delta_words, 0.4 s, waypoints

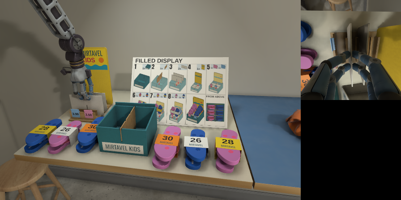R -321 372 912, 3 99 11, 21 -11 97, 0, tips 18 -8 147, 18 9 147, -18 9 147, -18 -8 148. Base. Camera 475, -2 41 91, 100 4 0

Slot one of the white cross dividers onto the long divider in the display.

R right 1 up 35 near 1 tipaway 0 close 1t500529481i500459468m500459468r500542467 B500500500
